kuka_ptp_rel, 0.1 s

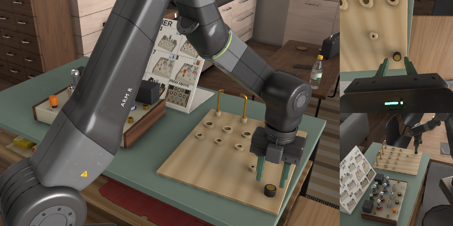R joints -29 42 87 0 51 -30, 530 189 56, 0 1 -100, 85 -52 0, 43. Torso joints 431. Base. Camera 233 -451 610, 7 87 -49, 100 -8 1

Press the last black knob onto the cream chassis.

PTP_REL {A1 0.06, A2 0.05, A3 -0.04, A4 0.00, A5 -0.01, A6 -0.06}
